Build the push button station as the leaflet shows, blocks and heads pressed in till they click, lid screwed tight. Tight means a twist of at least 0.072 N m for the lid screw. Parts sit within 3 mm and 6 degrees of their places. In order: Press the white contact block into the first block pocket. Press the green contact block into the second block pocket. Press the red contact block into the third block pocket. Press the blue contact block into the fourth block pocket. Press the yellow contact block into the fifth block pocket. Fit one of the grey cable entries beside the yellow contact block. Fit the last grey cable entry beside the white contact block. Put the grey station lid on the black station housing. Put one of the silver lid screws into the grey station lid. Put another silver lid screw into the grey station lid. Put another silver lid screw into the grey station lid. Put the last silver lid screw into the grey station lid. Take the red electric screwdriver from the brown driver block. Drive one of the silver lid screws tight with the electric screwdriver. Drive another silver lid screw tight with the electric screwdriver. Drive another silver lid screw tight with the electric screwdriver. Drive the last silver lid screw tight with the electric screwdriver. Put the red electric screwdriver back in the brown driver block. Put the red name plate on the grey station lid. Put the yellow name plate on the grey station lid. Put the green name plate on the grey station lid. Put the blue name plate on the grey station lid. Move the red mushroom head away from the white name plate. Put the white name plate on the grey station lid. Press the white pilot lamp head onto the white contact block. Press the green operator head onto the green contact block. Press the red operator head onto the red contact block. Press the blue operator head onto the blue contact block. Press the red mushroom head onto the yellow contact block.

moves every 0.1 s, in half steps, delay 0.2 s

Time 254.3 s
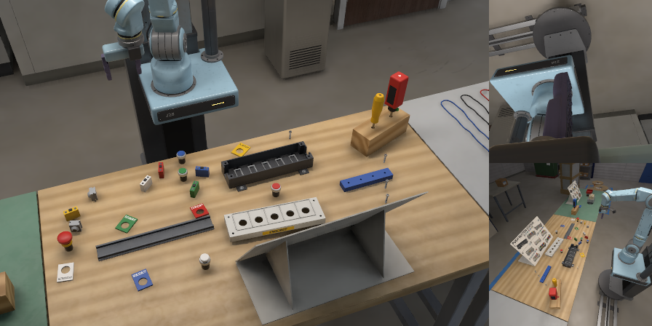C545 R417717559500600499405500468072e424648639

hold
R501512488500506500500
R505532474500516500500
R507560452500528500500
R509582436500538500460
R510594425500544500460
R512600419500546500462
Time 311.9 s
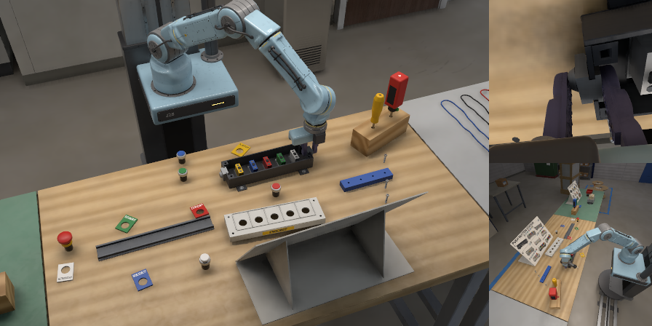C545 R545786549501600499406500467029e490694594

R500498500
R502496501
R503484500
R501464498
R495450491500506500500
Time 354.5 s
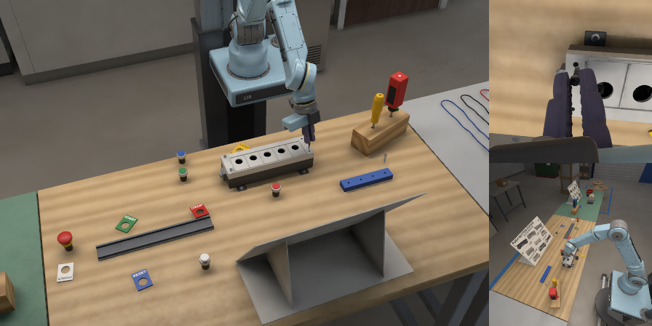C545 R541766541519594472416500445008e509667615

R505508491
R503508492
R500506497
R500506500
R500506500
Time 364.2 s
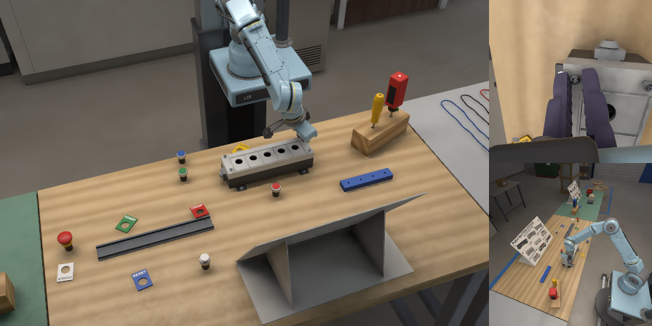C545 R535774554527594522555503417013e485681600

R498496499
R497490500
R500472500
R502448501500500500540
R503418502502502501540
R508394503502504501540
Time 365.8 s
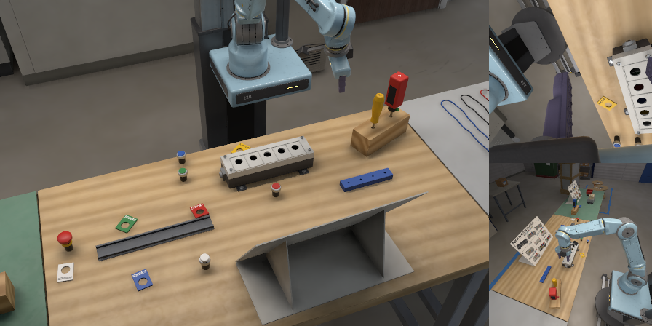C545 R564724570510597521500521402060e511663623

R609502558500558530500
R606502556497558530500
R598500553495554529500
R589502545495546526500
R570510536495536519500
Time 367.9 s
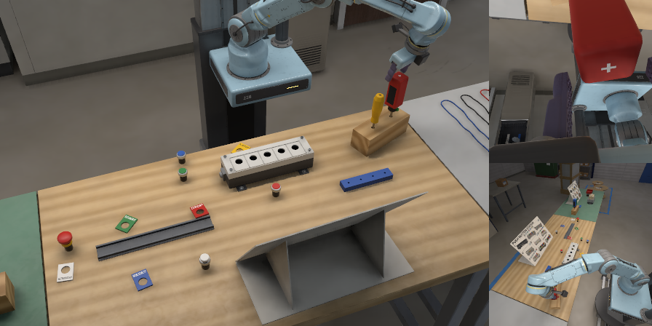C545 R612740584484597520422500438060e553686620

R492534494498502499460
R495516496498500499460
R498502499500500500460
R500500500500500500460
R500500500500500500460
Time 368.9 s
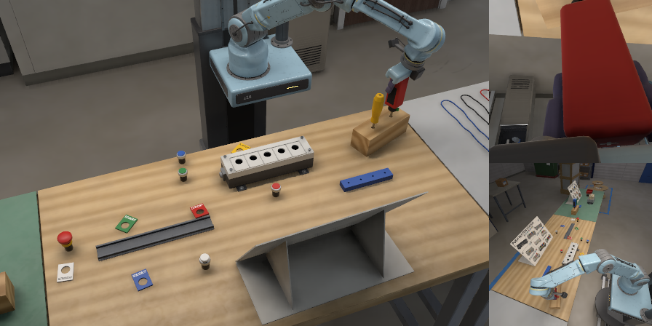C545 R611748583484597520422500438041e552686618

R496398499
R479404491
R457424484
R431450478
R412476473
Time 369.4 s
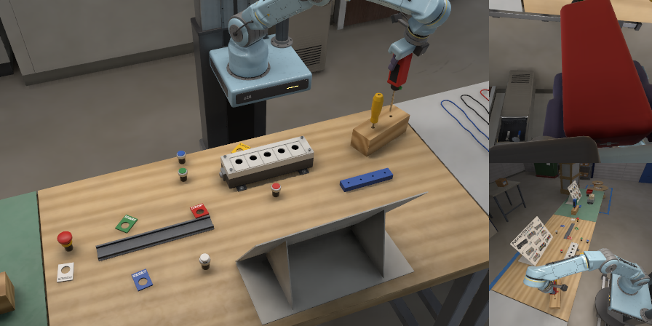C545 R606723581485597520422500438041e550682621

R394492464500498500500e420450496
R380496459
R375496459
R376496461500498503500
R378498459
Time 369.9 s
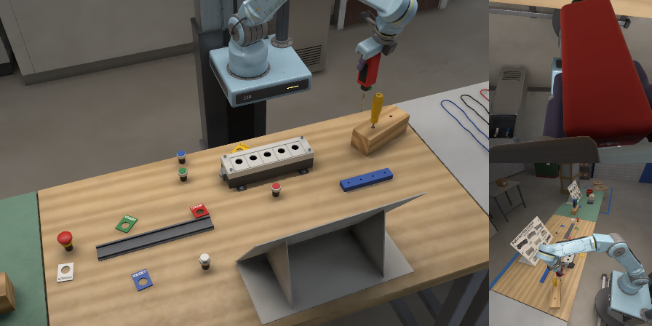C545 R577720572485597520422501437041e529669622

R378498459
R387498464
R402502467500498500500
R424518474
R442534481
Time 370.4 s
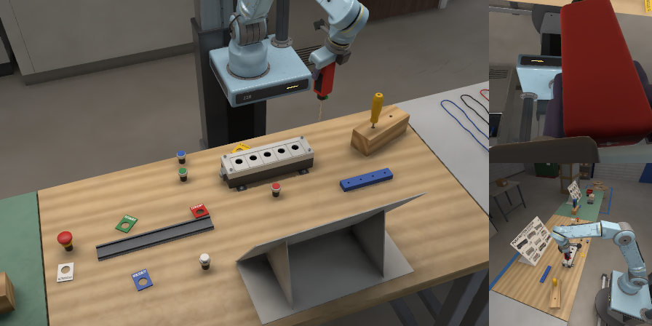C545 R548721563484597520423500437041e516664623

R469536488
R488530496
R500518500
R500508500
hold
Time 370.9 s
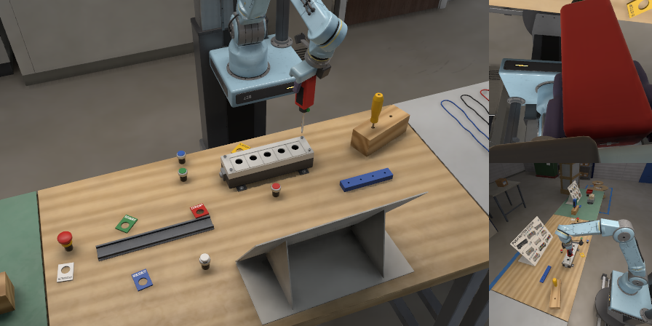C545 R537729559484597520423501436041e511664621

hold
hold
R502504501
R503510500
R503512500
R502512501
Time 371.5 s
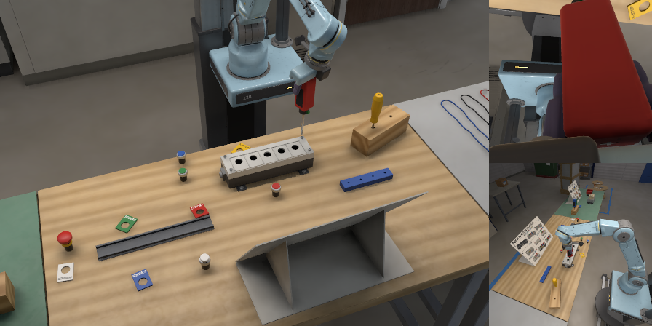C545 R538731559484597520423500436041e511664621

R500512500
R500512500
hold
hold
R498514499
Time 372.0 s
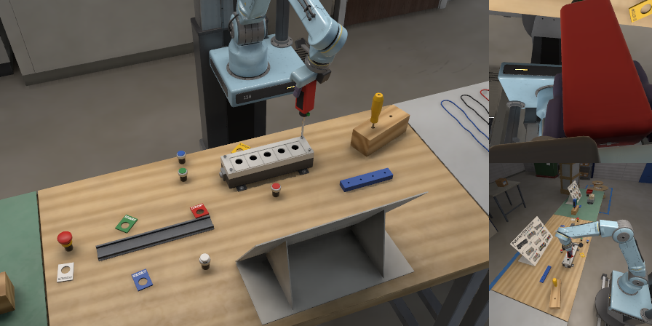C545 R538732559484597520423500436041e511665620

hold
hold
hold
hold
hold
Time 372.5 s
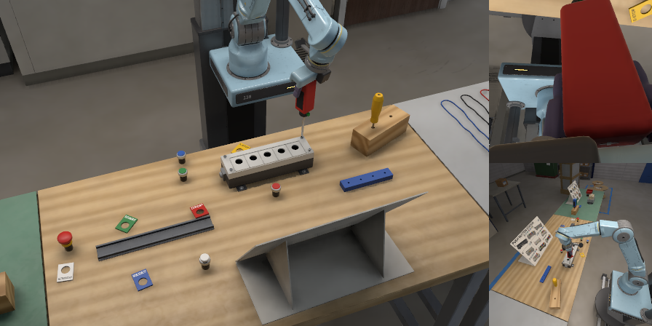C545 R538733559484597520423500436041e511665620

hold
R501514498
hold
hold
R498514499
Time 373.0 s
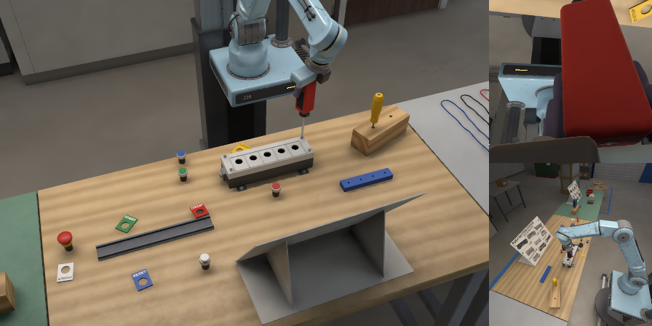C545 R538733559483597520423500436041e512665620

hold
hold
hold
hold
hold
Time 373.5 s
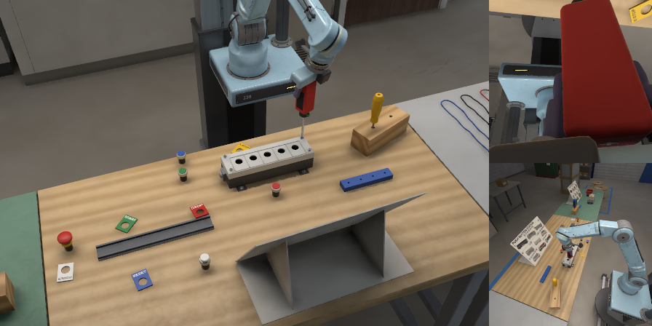C545 R538733559483597520423500436041e511665620

hold
hold
R498512499
hold
R500512497
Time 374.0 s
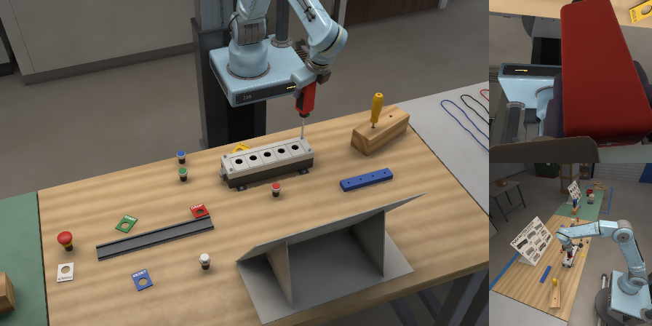C545 R538733559484597520423500436041e511665620

hold
hold
R500512500
hold
hold
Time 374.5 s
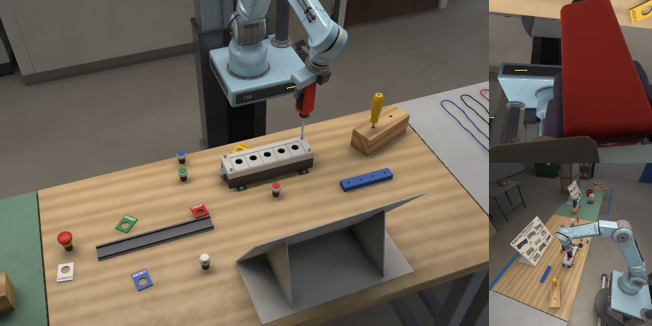C545 R538734559483597520423500436041e511665620

hold
hold
hold
hold
hold
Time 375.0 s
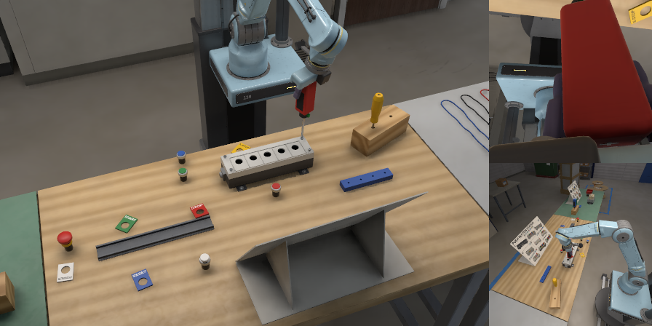C545 R538734559483597520424500435041e512665620

hold
hold
R498504499500502500500
R498498499500500500500
R498490499
R498480499500500500500
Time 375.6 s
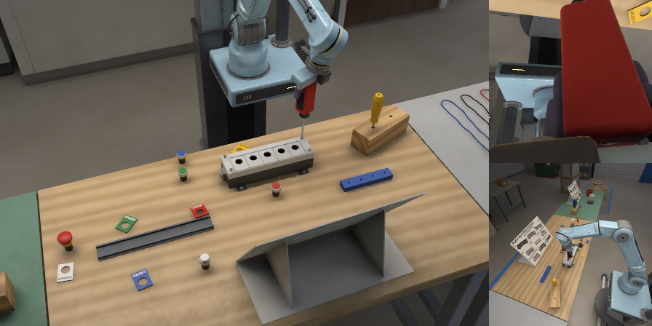C545 R538734559483597520425500434041e511665620

R496462499
R487448497
R469460488
R449474481
R424486474500502500500
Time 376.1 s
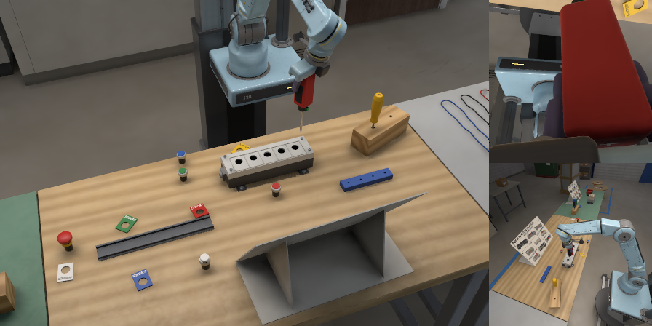C545 R536726558483597519425500434041e511664622

R408496469
R397498464
R391498462
R388498462500502500500
R388500462
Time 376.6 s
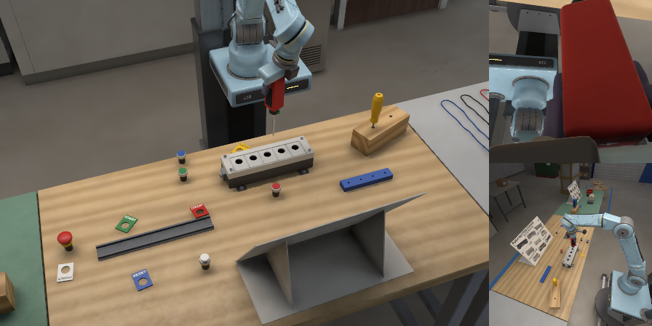C545 R509723549483597520424500435041e501664618

R400498466
R412500470499502502500
R430508476
R449516484
R472520491
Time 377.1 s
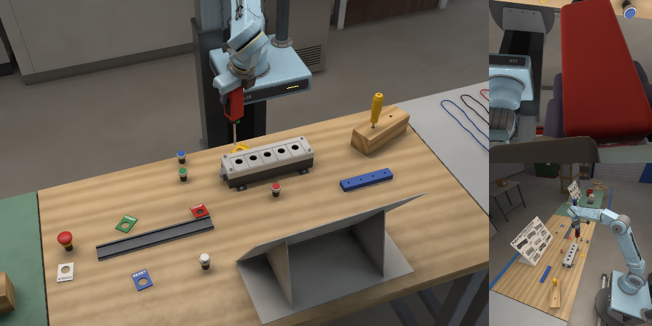C545 R483724540484597520423500436041e492669612

R488522496
R498516499
R500506500
R500500500
hold
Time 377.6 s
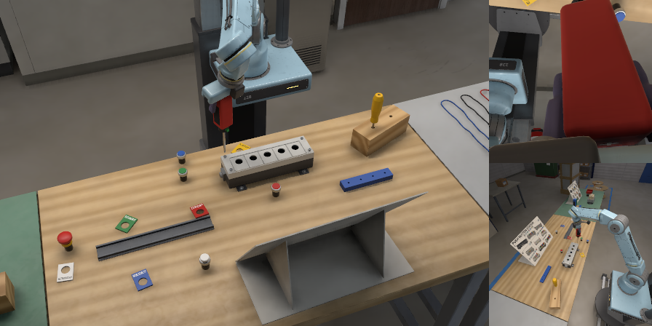C545 R479729539483596520423500436041e490671610

hold
R501504498e491502498
R501512498
R498514499
R500512500
R500512500
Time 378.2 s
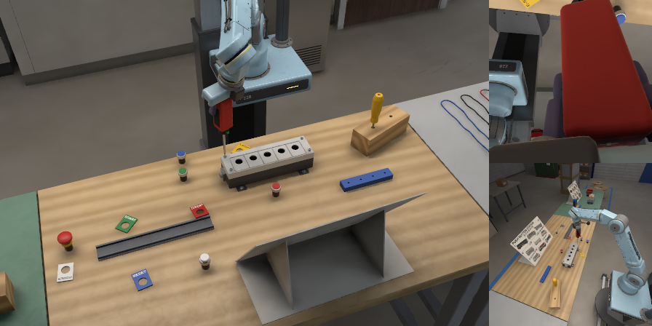C545 R479731539483597520423500436041e489671610

R500512500
R500512500
hold
hold
hold
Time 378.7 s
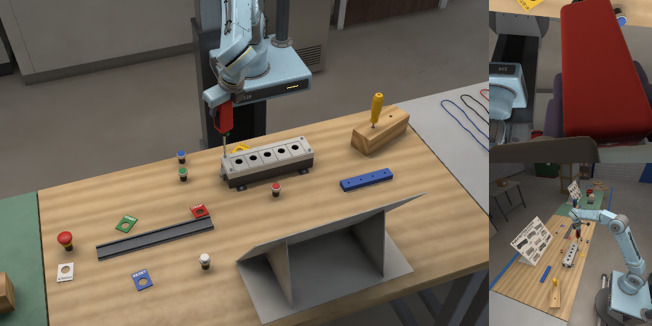C545 R479733539483597520423499436041e489671610

hold
R498512499
hold
hold
R498512499
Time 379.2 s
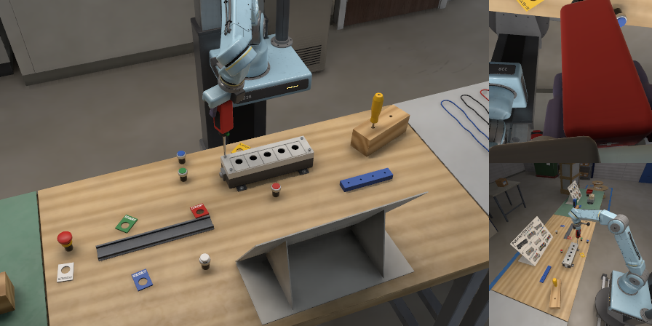C545 R479733539483597520423500436041e489671609

hold
hold
R498512499
hold
hold
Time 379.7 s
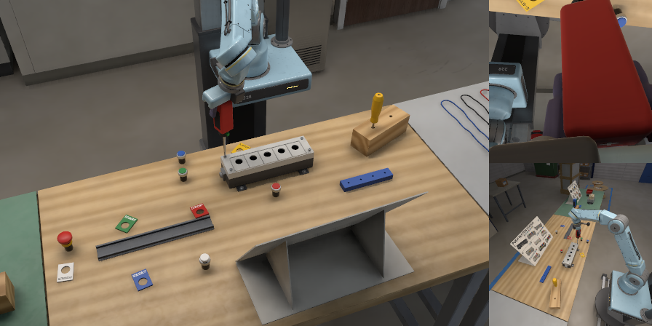C545 R479733539483597520423500436041e489671609

R498512499
hold
hold
R500512500
hold
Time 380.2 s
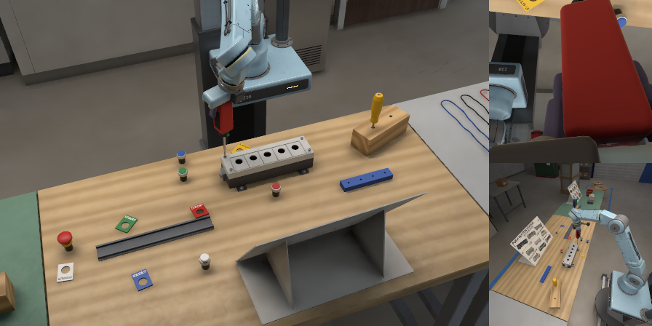C545 R479733539483597520423500436041e489671609

R500512497
hold
R498512499
hold
hold
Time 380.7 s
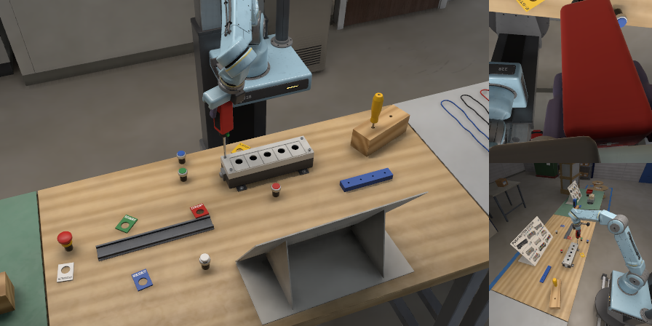C545 R479733539483597520423500436041e489671609

hold
hold
hold
hold
hold
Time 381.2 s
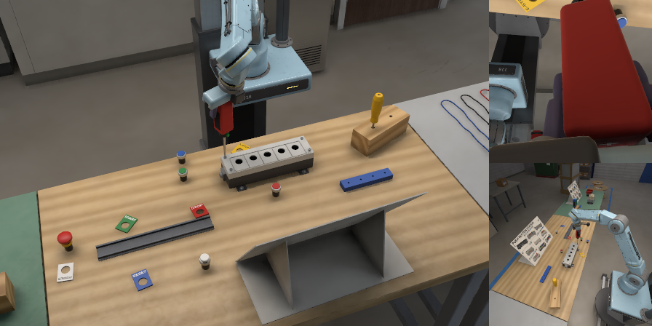C545 R479734539483597520423500436041e489671609

hold
hold
hold
hold
hold
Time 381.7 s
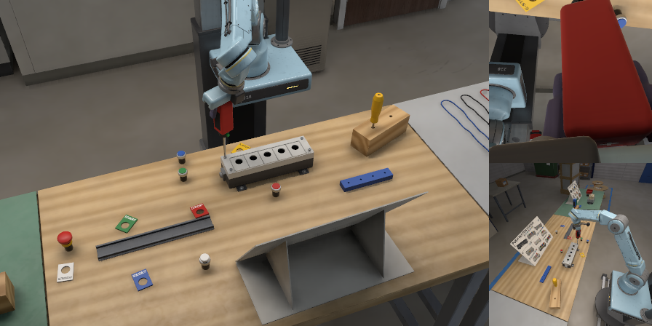C545 R479734539483597520424500435041e489671609

hold
R500504500500502500500
R500498500500500500500
R500490500
R500480500
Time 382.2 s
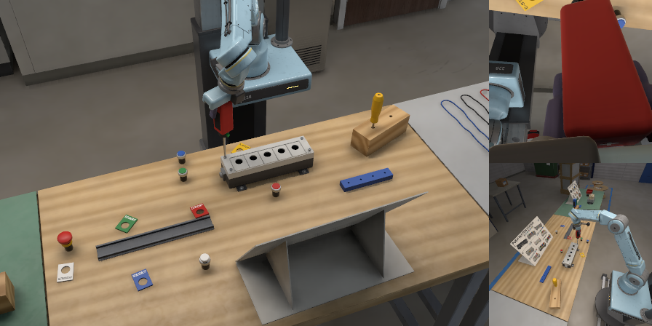C545 R479734539483597520425500434041e489671609

R502466494
R505454486
R513474467
R517490452500502500500
R518498451
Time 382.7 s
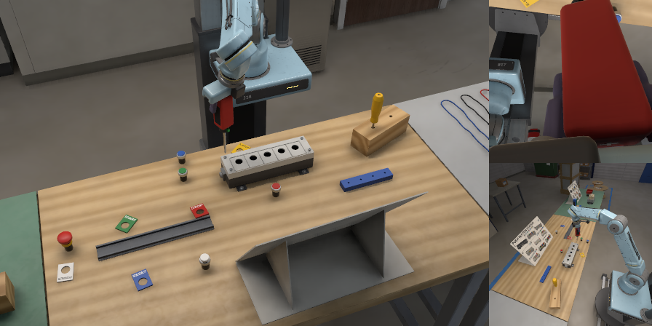C545 R480727535483597520424500435041e490674607

R516502457500502500500
R510508470500502500500
R505514484
R502510494
R502506497
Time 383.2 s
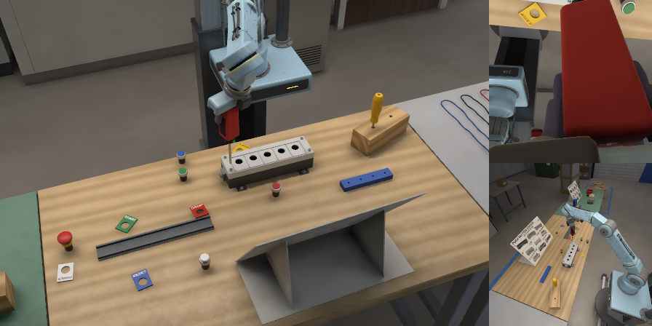C545 R484728525484597520423500436041e492684597

hold
hold
hold
R499506502
R499512502
R500512500
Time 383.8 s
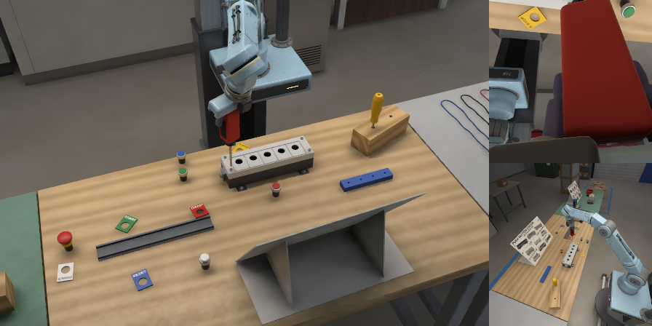C545 R484729525484597520423500436041e492684596

R500512500
R500512500
R500512500
R498514499
hold
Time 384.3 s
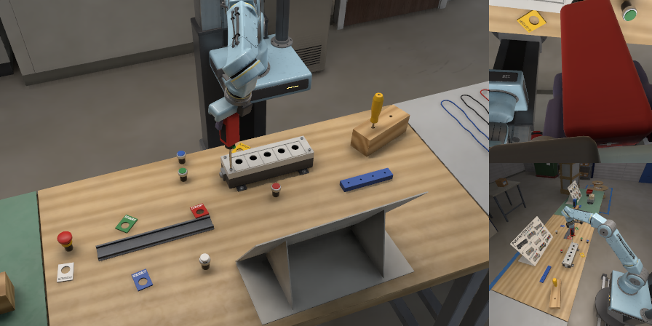C545 R484732525483597520423500436041e492684597

hold
hold
hold
R498514499
hold
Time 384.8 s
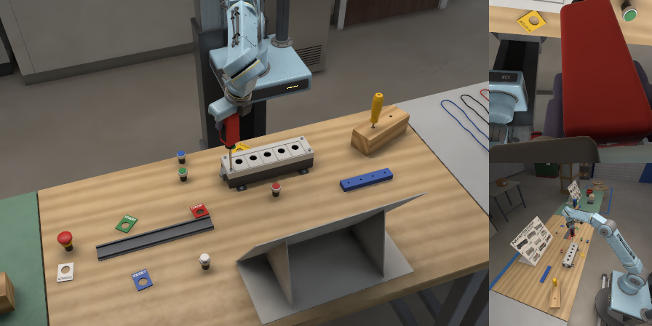C545 R484733525483597520423500436041e492684597

hold
R500514497
hold
R498514499
R498514499
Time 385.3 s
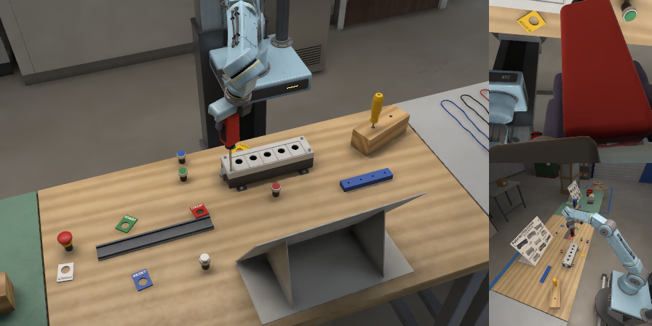C545 R484733525483597520423500436041e492684597

hold
hold
R498514499
hold
hold
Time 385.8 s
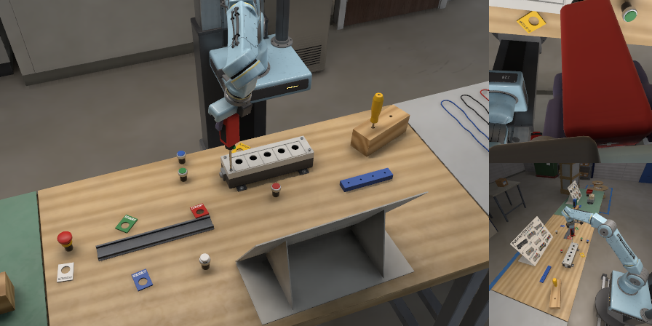C545 R484733525483597520423500436041e492684597

R500514497
hold
hold
R498514499
hold
